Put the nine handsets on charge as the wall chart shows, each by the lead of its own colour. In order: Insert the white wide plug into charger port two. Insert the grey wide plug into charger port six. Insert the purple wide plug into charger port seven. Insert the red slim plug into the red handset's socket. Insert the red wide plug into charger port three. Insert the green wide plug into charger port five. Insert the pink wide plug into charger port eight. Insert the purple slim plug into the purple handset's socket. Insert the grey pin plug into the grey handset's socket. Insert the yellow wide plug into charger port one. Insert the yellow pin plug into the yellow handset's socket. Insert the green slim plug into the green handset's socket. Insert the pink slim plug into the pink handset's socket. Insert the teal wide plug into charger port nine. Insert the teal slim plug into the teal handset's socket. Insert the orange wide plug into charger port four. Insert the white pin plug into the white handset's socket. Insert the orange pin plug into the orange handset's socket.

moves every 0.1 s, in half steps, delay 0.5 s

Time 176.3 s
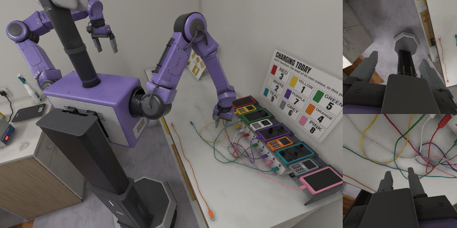C542 R549675411501600500592499460036e509546408 L401589482500600500595500469094e324550453

R415534596501450501500
R429564582501452501500
R455590554501458501500
R477598531501466501500
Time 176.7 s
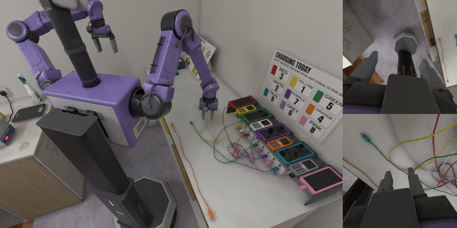C542 R533675430501600499599499488036e497545416 L401589482500600500595500469094e324550453

R493586513501474501500
R499564504501482501500
R500536500
hold
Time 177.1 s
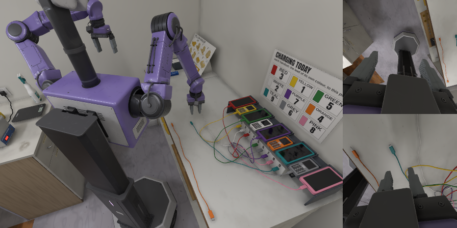C542 R518679446501600499599499517036e489549424 L401589482500600500595500469094e324550453

hold
hold
hold
R499514501500498500485
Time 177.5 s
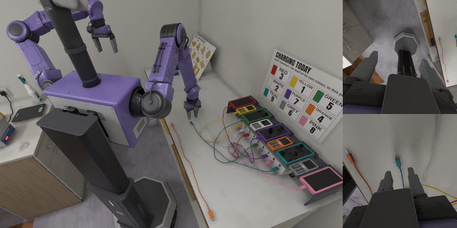C542 R515694450500600499594500534036e495560431 L401589483500600500595500469094e324550453

R496528501
R494546500
R496554501500498500500
R497550500
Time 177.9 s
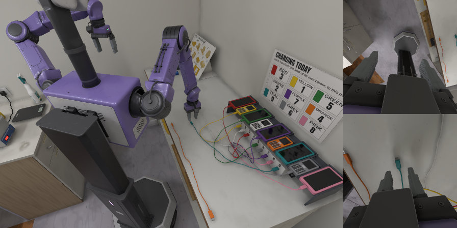C542 R515696450500600500593500536036e497561431 L401589482500600500595500469094e324550453

R499538501
R499522499
hold
hold
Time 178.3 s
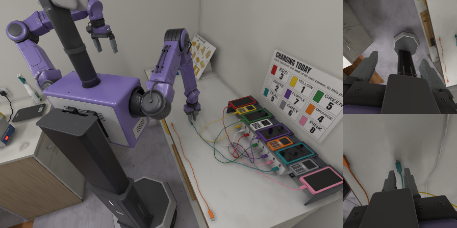C542 R514701450500600500593500536021e498564433 L401589482500600500595500469094e324550453

hold
R500500500500500500479
hold
hold
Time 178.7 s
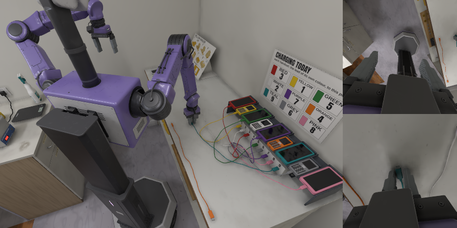C542 R514707450500600499593500537021e500570435 L401589483500600500595500469094e324550453

hold
hold
hold
R500478500
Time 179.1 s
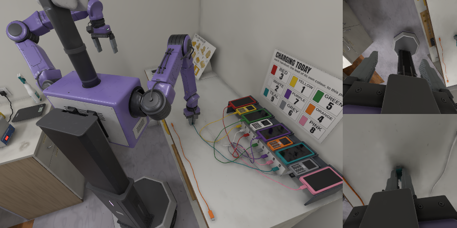C542 R514707450500600500593500537011e500571435 L401589482500600500595500469094e324550453

R500454500
R500418500500508500500e463432474
R501392499500518500500e446414463
R510376490500530500500e439404450
R521374476500538500500e444408441
R542394452500544500500
R564418431499548501500
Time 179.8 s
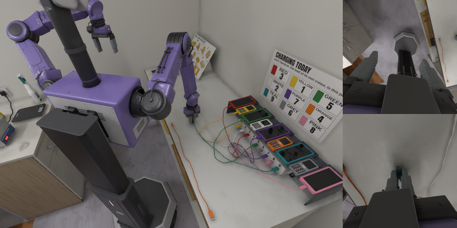C542 R514703450500600500593500537011e500568435 L401589483500600500595500469094e324550453

R582452412499548501500
R592476403499548501500
R595492397500548500500
R595498397499548499500
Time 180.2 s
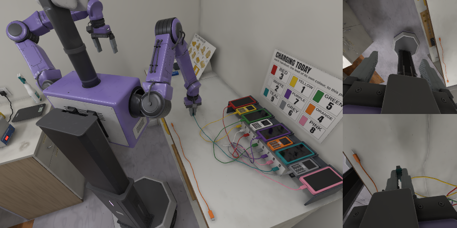C542 R516683448500600500598499521011e491553427 L401589483500600500595500469094e324550453

R595500397499548499500e561506470
R595502397499548499500
R596500395499548499500
R596500395499548499500
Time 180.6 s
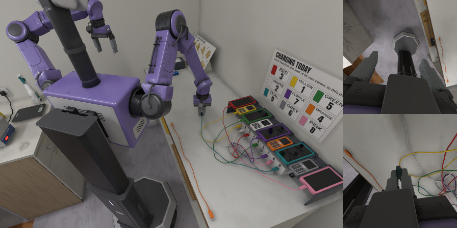C542 R529674434500600500600501493011e494545417 L401589482500600500595500469094e324550453

R596500395499548499500
R596500395499550499500
R596500395499548499500
R596500395499548499500e558534473
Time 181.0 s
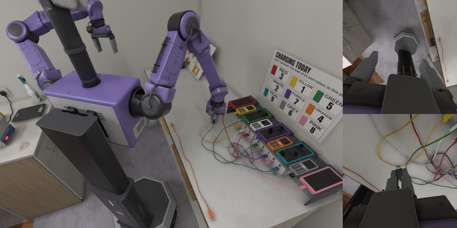C542 R545674417500600501594501466011e505545411 L401589482500600500595500469094e324550453

R595500397499548499500
R595500397499548499500
R595500397499548499500
R596500398500548500500
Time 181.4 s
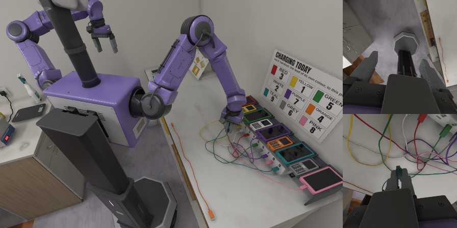C542 R561674400500600501581501441011e515548404 L401589482500600500595500469094e324550453

R596502398500546500500
R593508404499544499500
R585524421499536499500
R574538444499524499500
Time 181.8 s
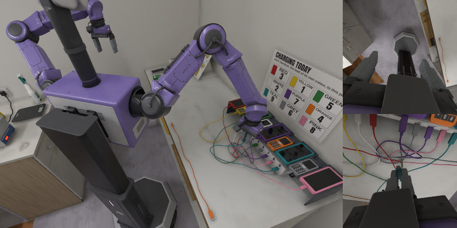C542 R577674382500600500561500421011e525553399 L401589482500600500595500469094e324550453

R555544470
R537538489500506497500
R518524499500502497500
hold
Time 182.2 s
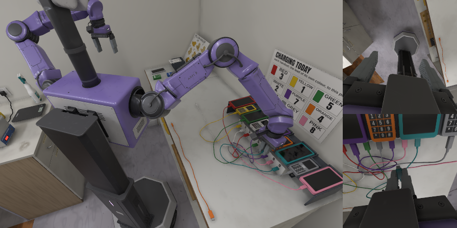C542 R593675366499600500538500408011e535562391 L401589482500600500595500469094e324550453

hold
hold
hold
hold
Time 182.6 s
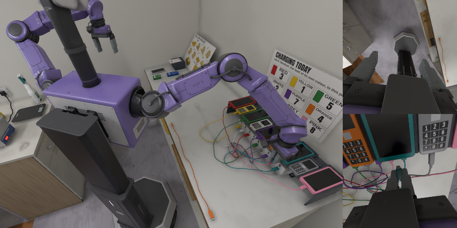C542 R602682360500600500530500405011e542573385 L401589482500600500595500469094e324550453

R507502504
R513502507
R516502507
R516500504
R516500504
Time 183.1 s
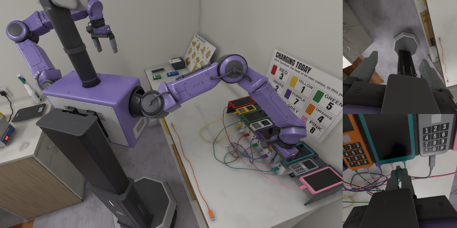C542 R602682360500600500530500405011e542574385 L401589482500600500595500469094e324550453

R516502504
R521502507
R525502509
R525502509
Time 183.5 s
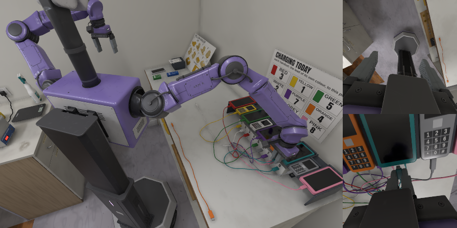C542 R604683361500600500531500405011e543575385 L401589482500600500595500469094e324550453

R521502507
R508502503
R503502503
R501502501
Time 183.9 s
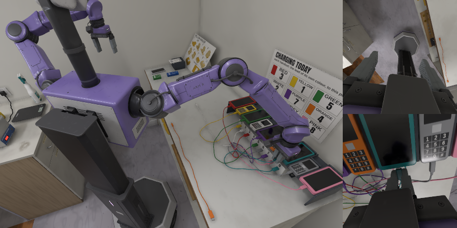C542 R605683361499600500531500405011e543577384 L401589482500600500595500469094e324550453

Re499498507
hold
hold
hold
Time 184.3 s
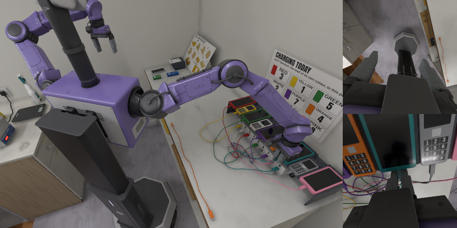C542 R606683361499600500531500405011e544578384 L400589482500600500595500469094e324550453

hold
R501502501500500500510
R501502501500500500509
hold
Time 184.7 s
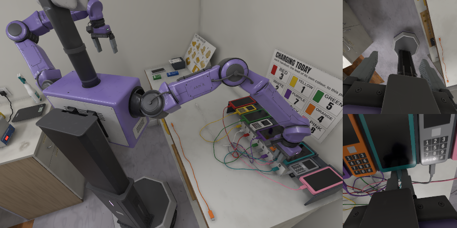C542 R606683361500600500530500405011e543577385 L401589482500600500595500469094e324550453

hold
hold
hold
hold
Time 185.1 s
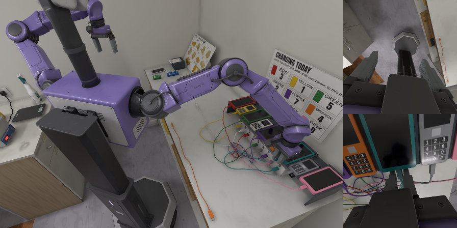C542 R606683362500600500530500405021e543577385 L401589482500600500595500469094e324550453

R492482497
R480464494
R458454486500504500500
R434458476500508500516
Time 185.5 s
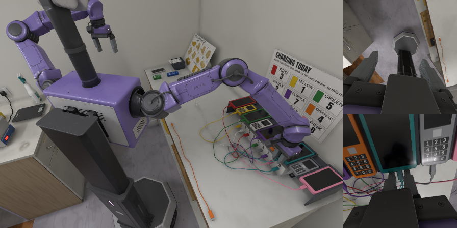C542 R606683362500600500530500405020e543577385 L401589482500600500595500469094e324550453

R418472463500520500500
R412486457501532501500
R412498452501542501500
R415506449501546501500
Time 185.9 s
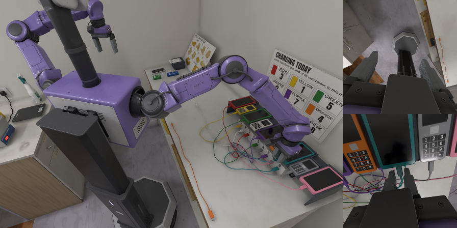C542 R605680361500600500530500405020e543575386 L402589482500600500595500469094e324550453

R417508448499548501500e487480499
R414508448499548501500e489482497
R414506448499548501500e490484493
R414506448500548500500e492484486
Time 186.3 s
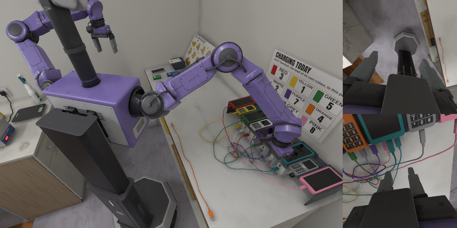C542 R591675355501600500518500402036e538565387 L401589482500600500595500469094e324550453

R417506448500548500500
R417506448500548500500
R417508448500548500500
R414508448501546501500
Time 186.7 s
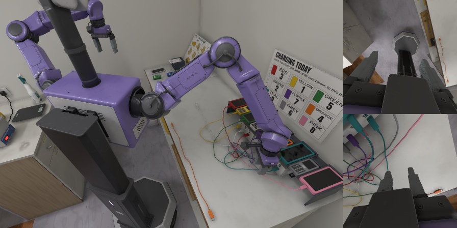C542 R577676347501600500491500400036e535561386 L401589482500600500595500469094e324550453

R414508448500546503500
R414508448500546503500e504504479
R415508449499548501500e510512484
R415508449500548500500e513516482
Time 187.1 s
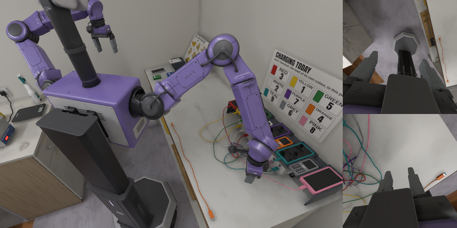C542 R563677338501600500463500407036e534558383 L401589482500600500595500469094e324550453

R418512449500548500500e520526480
R418518449500546500500e523532472
R422532450500546500500e527544465
R427544455499546501500e531556460
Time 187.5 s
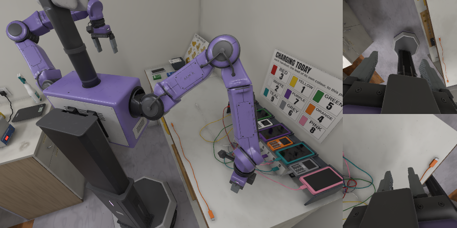C542 R549679329500600500440500420036e533557378 L401589482500600500595500469094e324550453

R441558463499548501500e533568459
R453566470499546501500e533574462
R472562483500540500500e524562468
R484550490499532499500
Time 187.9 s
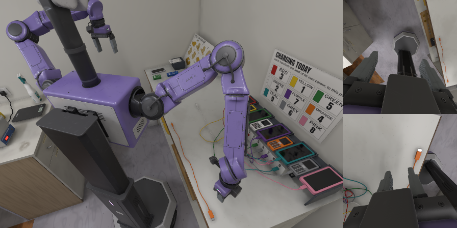C542 R535681321500600500420500440036e536560375 L401589482500600500595500469094e324550453

R496528496499520499500
hold
hold
hold
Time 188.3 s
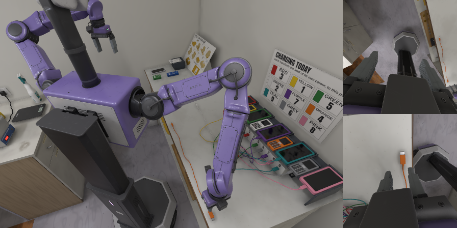C542 R525691315500600500407500464036e541571368 L401589482500600500595500469094e324550453

hold
R500514500500494500489
R500530497500492500500
R500548497500490500500
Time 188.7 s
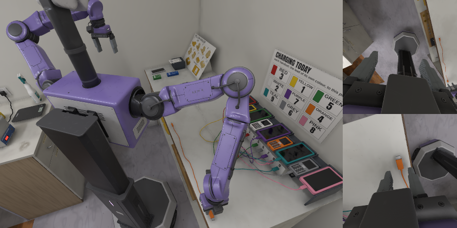C542 R524696314500600500403500475036e543576364 L401589482500600500595500469094e324550453

R501556496
R500550497
R500538497
R500522500
hold
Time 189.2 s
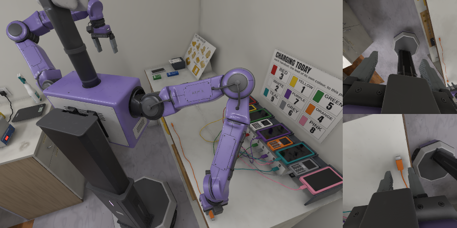C542 R524698314500600500404500473036e544578363 L401589482500600500595500469094e324550453

R500502500
hold
R500498500500500500475
R500500500
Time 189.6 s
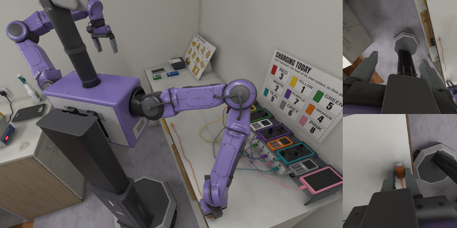C542 R524706313500600500405500470025e545584359 L401589482500600500595500469094e324550453

hold
hold
hold
hold
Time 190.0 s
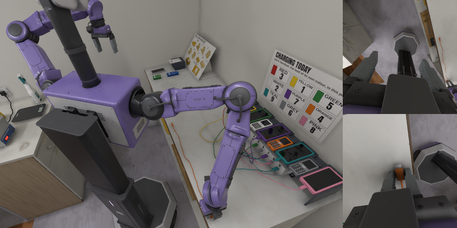C542 R524707314500600500405500470025e545585359 L401589482500600500595500469094e324550453

R500478500
R500452500
R500416500500498500500
R499390501500494500500
R499376501500482500500
R503378506501470501500
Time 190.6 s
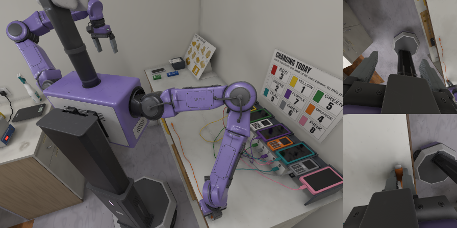C542 R524707314500600500405500470015e545585359 L401589482500600500595500469094e324550453

R517398528501460501500
R537424554501454501500
R555452581501450501500
R566474601501450501500
